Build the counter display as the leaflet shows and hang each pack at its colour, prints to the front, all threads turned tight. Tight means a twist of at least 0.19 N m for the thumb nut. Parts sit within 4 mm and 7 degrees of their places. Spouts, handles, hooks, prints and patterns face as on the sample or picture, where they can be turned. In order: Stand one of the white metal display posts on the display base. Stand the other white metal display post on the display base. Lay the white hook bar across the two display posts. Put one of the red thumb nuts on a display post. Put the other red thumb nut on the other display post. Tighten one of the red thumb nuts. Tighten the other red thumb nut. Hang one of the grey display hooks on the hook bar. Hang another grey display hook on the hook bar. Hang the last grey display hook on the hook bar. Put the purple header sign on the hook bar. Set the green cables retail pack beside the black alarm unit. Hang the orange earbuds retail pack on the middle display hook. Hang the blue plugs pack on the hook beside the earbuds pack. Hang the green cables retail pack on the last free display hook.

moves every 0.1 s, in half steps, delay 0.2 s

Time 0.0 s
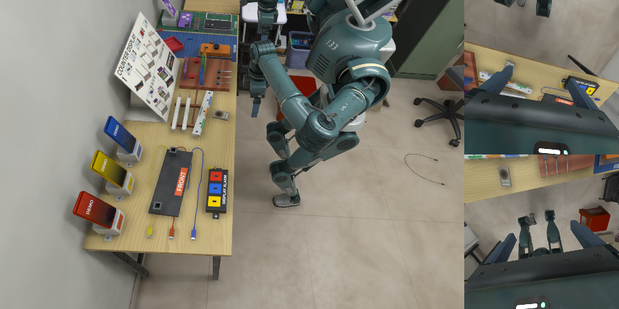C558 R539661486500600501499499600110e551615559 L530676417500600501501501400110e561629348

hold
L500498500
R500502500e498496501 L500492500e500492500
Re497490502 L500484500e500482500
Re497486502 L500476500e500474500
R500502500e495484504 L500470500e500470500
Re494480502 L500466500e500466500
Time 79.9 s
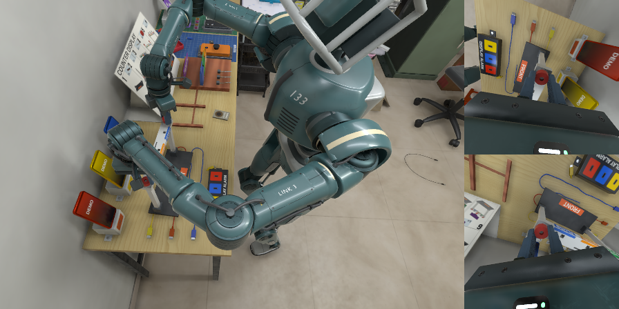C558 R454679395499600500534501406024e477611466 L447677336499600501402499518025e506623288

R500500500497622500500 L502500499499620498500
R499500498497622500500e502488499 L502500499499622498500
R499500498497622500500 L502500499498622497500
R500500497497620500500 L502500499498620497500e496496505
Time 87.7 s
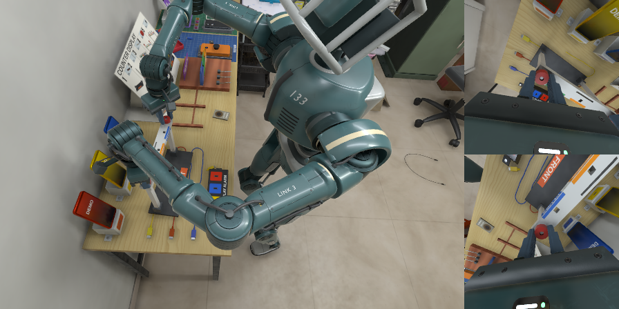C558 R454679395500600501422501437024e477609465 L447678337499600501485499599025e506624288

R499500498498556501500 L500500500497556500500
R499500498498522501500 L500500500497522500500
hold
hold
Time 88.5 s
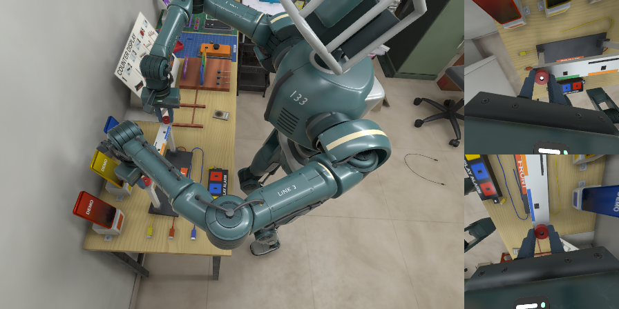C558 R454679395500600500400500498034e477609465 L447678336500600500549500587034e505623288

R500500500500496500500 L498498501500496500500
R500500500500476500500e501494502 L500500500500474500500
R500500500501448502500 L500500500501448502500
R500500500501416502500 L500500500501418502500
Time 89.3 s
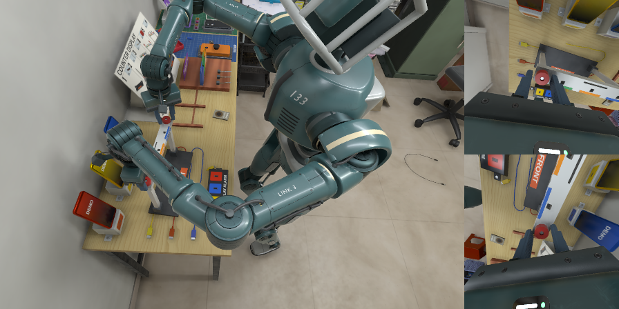C558 R454679395499600500424499435035e477610466 L447678336500600500482499598036e505623288

R500500500501378502500e500504500 L501502502500378503500e499498498
R500500500501378502500 L500500500500378503500
R500500500503380500500 L500498500501380502500
R500500500503378500500 L500500500501378502500e502498499
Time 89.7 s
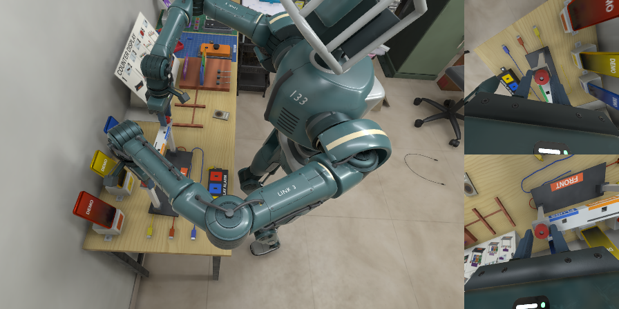C558 R454679395499600500503500400035e477611466 L447678336500600500412500548036e505623288

R500500500500378500500 L499502498501378502500
R500500500500378500500 L500500500500378503500
R500500500501380502500e500508500 L500500500498378501500e498496501
R500500500501380502500 L500500500500380500500
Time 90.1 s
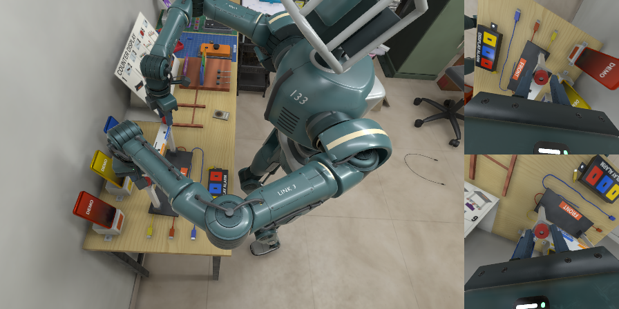C558 R454679395499600500581501441035e476613466 L447678336499600500408500461036e505623288

R500500500501380502500e500502500 L500500500501380502500
R500500500501376502500 L500500500500376503500
R500500500501378502500 L500500500500378503500e502494499
R501500502500380500500 L500500500500380503500
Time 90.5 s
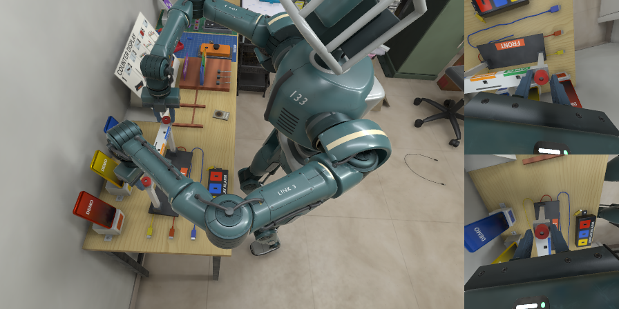C558 R454679395499600500599501514035e476614466 L447678336500600500462500407036e505623288

R500500500500380500500e500500500 L500498500500380503500
R500500500501378502500 L500500500501378502500
R500500500501378502500 L500500500501378502500
R500500500501378502500e500506500 L500500500500378503500e500496500
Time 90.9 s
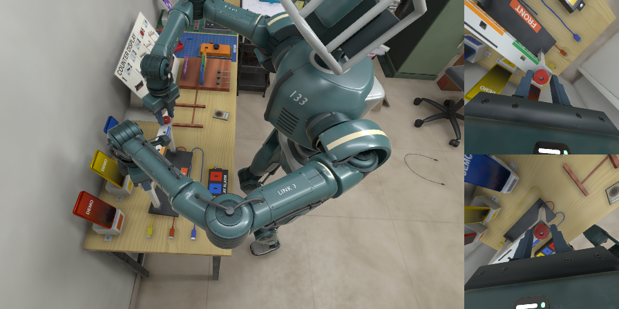C558 R454679395499600500550501586035e476615467 L447677336499600500549500413036e505622288

R500500500501380502500 L500500500500380503500
R500500500501392502500 L500500500501392502500
R500500500503410500500 L500500500500410500500
R500500500501446502500 L500500500500446500500
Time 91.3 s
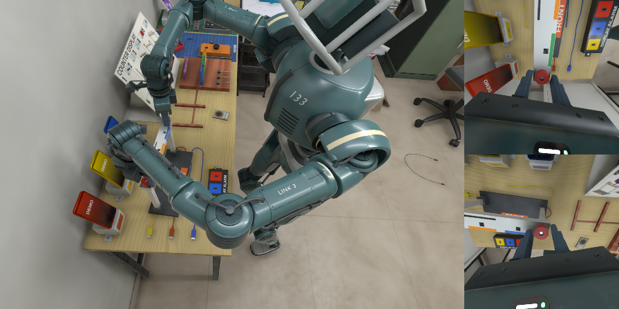C558 R454679395499600500455500589035e476616467 L447677336499600500600501494036e505622288

R500500500500478500464e500494500 L500500500500478500464
R500500500500494500500
hold
hold
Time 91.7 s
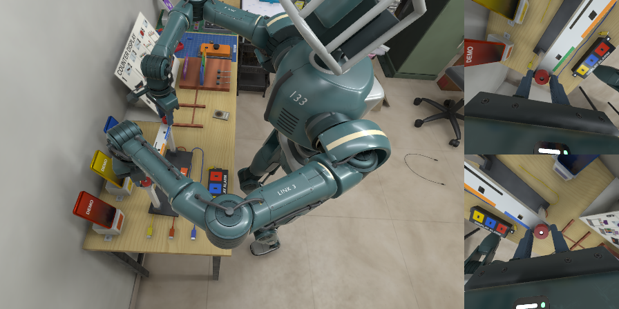C558 R454679395499600500428499569031e476615467 L447677336500600500596500527026e505622288

hold
hold
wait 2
R498500501500526500500 L500502500500524500500
R498500501499554498500 L500502500500554500500
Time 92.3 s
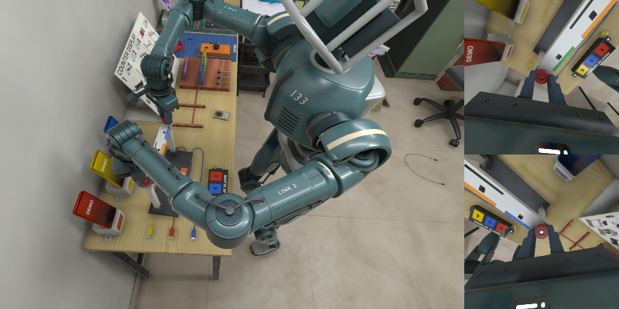C558 R454679395499600500428499569024e476616467 L447677336500600500596500527025e505622288

R500502500499584498500 L500502500500584500500e498494501
R500502500499608498500 L500502500500608497500
R500502500499620498500e501492502 L500502500500618497500
R500502500499624498500 L500502500500622497500
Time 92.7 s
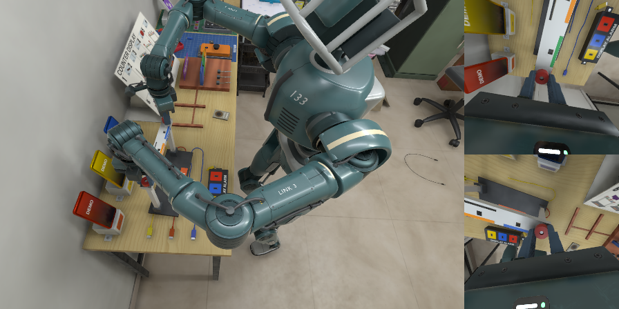C558 R454679395499600500477499597024e476616467 L447677336499600500596501471025e505622288

R502502499497620500500 L500502500500620497500
R500502497497622500500 L500502500499622496500
R499502498497620500500e501494502 L502502499499622496500e500498503
R499502498497622500500 L502502499498622497500
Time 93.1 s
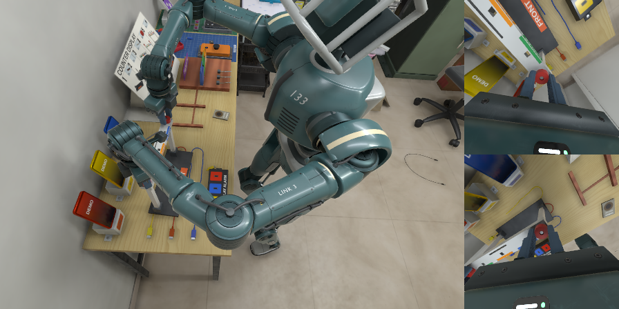C558 R455679395499600501553500585024e476614466 L447677336499600501547501412025e506623288

R499502498496620501500 L502502499498620497500
R499502498496620501500 L502502499498620497500
R499502498496622501500e502492503 L500502497498622497500e498496504
R499502498498620501500 L500502497498620497500
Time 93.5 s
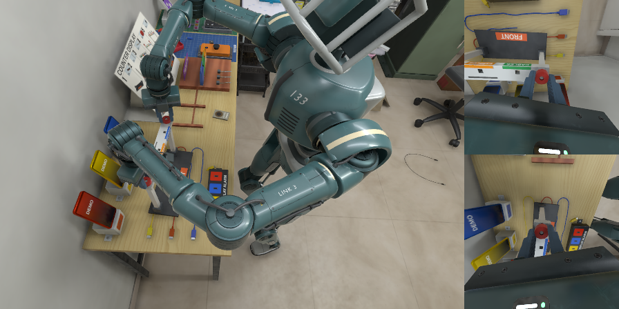C558 R455679395500600501600500500024e476614466 L447677337499600501450500414025e506623287

R499502498498622501500 L500502500498622497500
R499502498497622500500 L500502500498622497500
R497502500497624500500 L500502500498624497500e500496503
R500502500498622501500 L500502500498624497500
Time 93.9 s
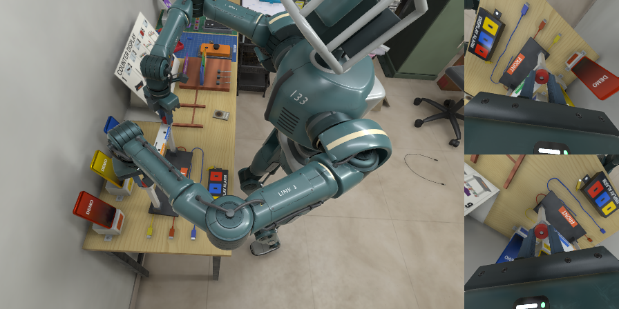C558 R455679395499600501572501430024e476612466 L447678336499600501404500473025e506623288

R500502500498622501500e503488500 L499502498499622498500
R499502498497622500500 L500502497499620498500
R499502498497624500500 L500502497498622497500e500500500
R499502498497620500500 L500502500498622497500
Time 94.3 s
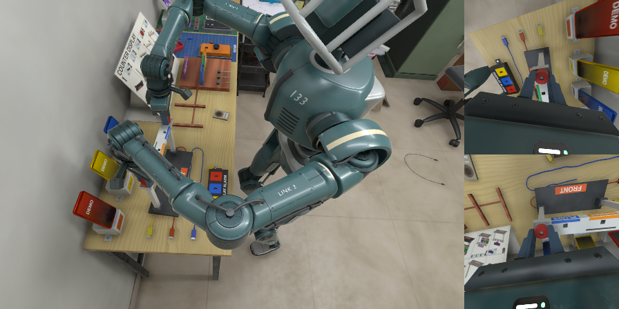C558 R455680395499600501490500401024e477611466 L447678336499600501419499559025e505623288

R499502498497620500500 L500502500498622497500
R499502498498618501500e502500503 L500502497498618497500e498496504
R499502498498610501500 L500502497498608497500
R499502498498590501500e503492500 L499502498498590497500
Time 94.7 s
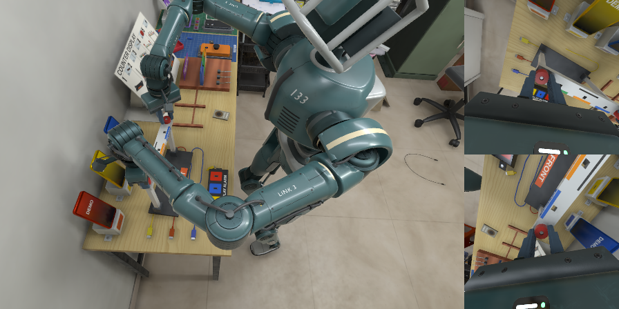C558 R455680395500600501416500446024e477609465 L447678337499600501496499600025e506624288

R497502500498556501500 L499502498497556500500
R497502500498522501500 L499502498497522500500
hold
hold
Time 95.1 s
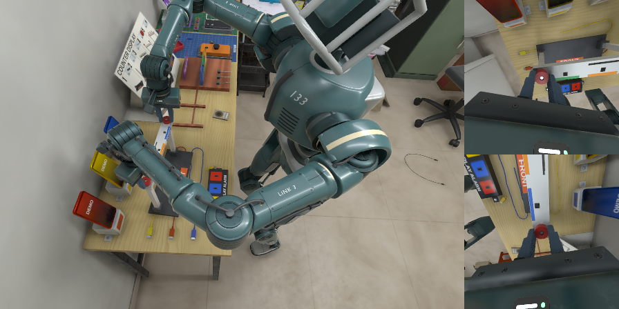C558 R455680395500600501400500497024e477608465 L447678336500600501548499588025e505624288

hold
R499500498498500501511 L502502499497500500511
hold
hold
L498498501
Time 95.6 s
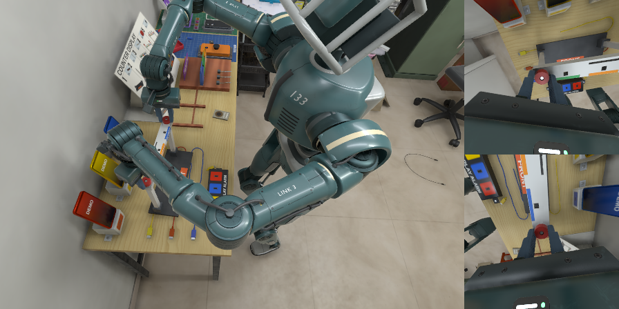C558 R454680395500600500400500498034e477608465 L447678336500600500549500587036e505624288

R500500500498486501500 L498498501500488500500
R500500500501462502500 L500500500501464502500
R500502500501432502500 L500500500501432502500
R500500500501402502500e498508501 L500500500500402503500e500494500
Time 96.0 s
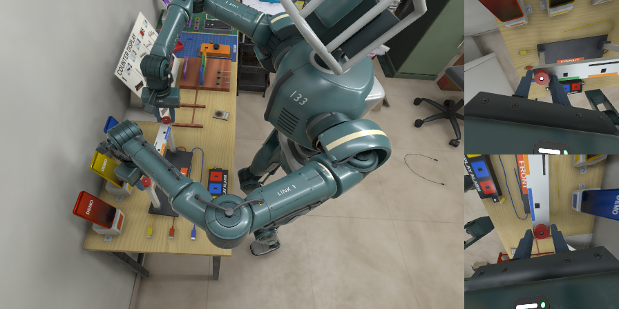C558 R454680395499600500401499486035e477608465 L447678336500600500538500592036e505624288

R498500501500386500500 L500500500498386501500
R500500500501378502500 L500500500500378503500
R500502500501378502500e500502500 L500500500501378502500e500498500
R500500500501378502500 L500500500501378502500
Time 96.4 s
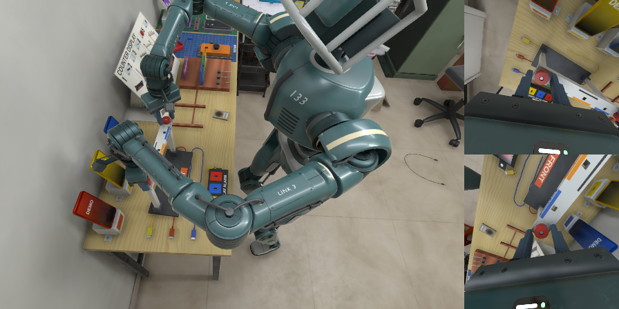C558 R454680395499600500441499420035e477611466 L447678336500600500461500592036e505624288

R500498500501380502500 L500500500500378503500
R500500500501380502500e500506503 L500500500498378501500e498498501
R500500500501378502500 L500500500500380500500
R500500500501378502500 L500500500500380503500
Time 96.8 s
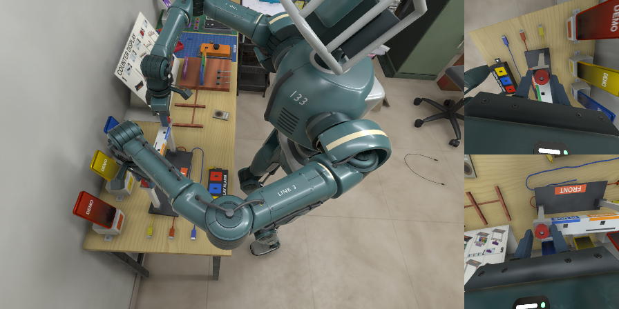C558 R454680395499600500515500401035e477611466 L447678336499600500407500537036e505623288

R500500500501378502500 L500500500500378503500e502500499
R500500500501380502500 L500500500500378503500
R500500500501378502500e500504500 L500500500500378503500e500496500
R500502500503378500500 L500502500501378502500
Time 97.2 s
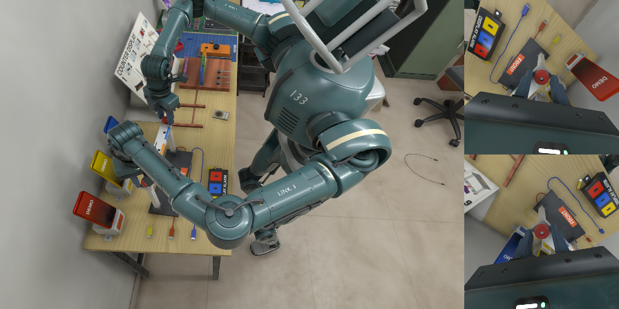C558 R454680395499600500586501450035e476613466 L447678336500600500413500451036e505623288

R500500500503378500500 L500500500501378502500
R500500500501380502500e500502500 L500500500501376502500e499496498
R500500500500398500500 L500500500500376503500
R500500500500434500500 L500498500500380503500
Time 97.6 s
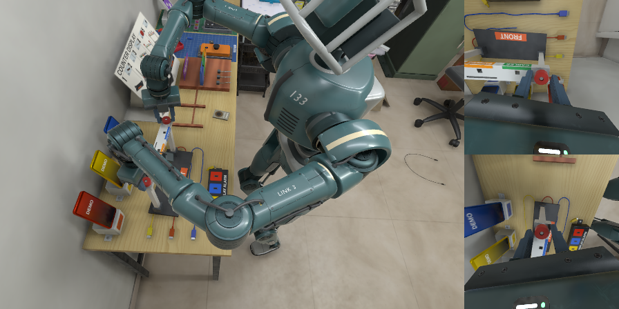C558 R454680395499600500593501536035e476614466 L447678336500600500484500401036e505623288

R500500500500464500500 L500500500500380500500e500500500
R500500500500486500500 L500500500501388502500
L500500500500414503500
L500502500500450500500
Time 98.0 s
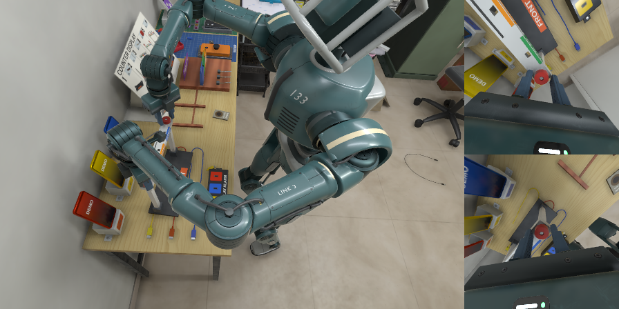C558 R454679395499600500569501572035e476614466 L447678336500600500566500425036e505623288

R500500500500500500464e502500499 L500500500500478500464e498494501
Re501506502
hold
L500498500500500500500
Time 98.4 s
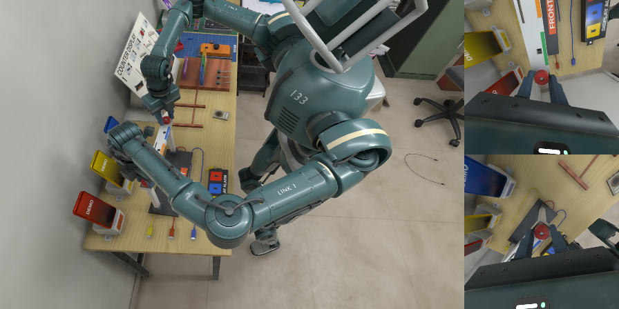C558 R454680395499600500569501573025e476614466 L447678336500600500587500451026e505622288

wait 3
L500498500
hold
hold
L500498500
hold
R500496500 L500496500
hold
hold
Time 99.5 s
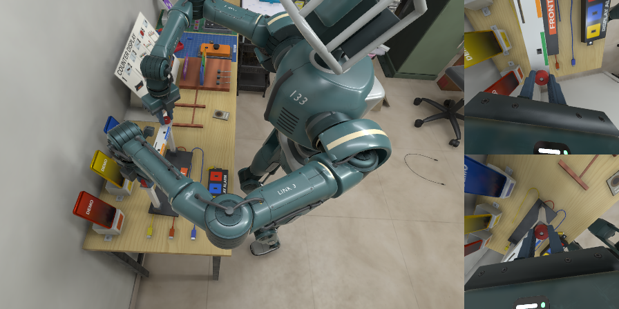C558 R454680395499600500569500572024e476614466 L447678336500600500587500451025e505622288

hold
R500498500500526500500 L500498500500524500500
R500498500500554500500 L500498500500554500500
R500498500500584500500 L500498500500586500500
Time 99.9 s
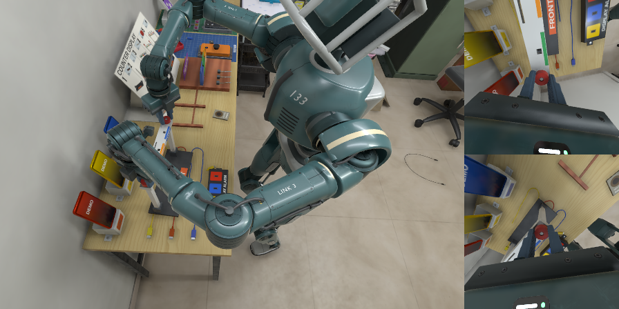C558 R454680395499600500570500571024e476614466 L447678336500600500586500450025e505622288

R500498500500608500500e500490497 L500498500499608498500
R500498500497620500500 L500500500500618497500
R502498499497622500500 L501500502500622497500e500498500
R502498499497620500500 L503500500499622498500
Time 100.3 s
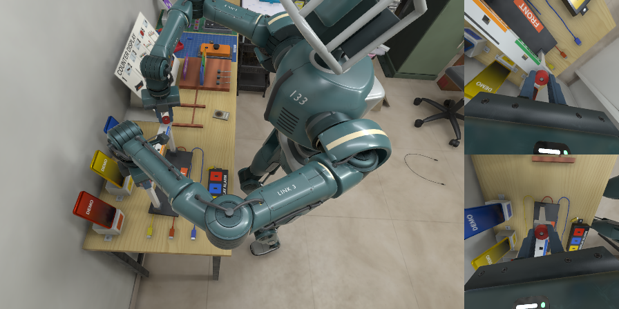C558 R454680395499600500600501500024e476613466 L447678336499600500526500403025e505623288

R502498499497622500500 L503498500499622498500
R500500500497622500500 L502500499499620496500
R500500500497622500500e502500503 L502498499499622496500e498494504
R499498498497620500500e503494500 L502498499498620497500
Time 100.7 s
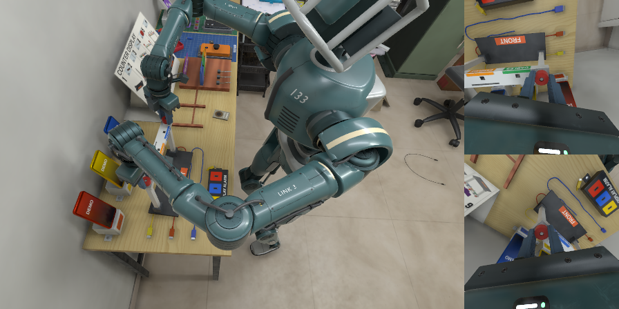C558 R454680395499600501563501422024e476612466 L447678337499600501440500420025e506624288

R500498497497622500500 L502498499498622497500
R500496497497622500500 L502498499498622497500
R502498499497618500500e503488500 L502500499498622497500e498498501
R502498499497596500500 L502500499499618498500
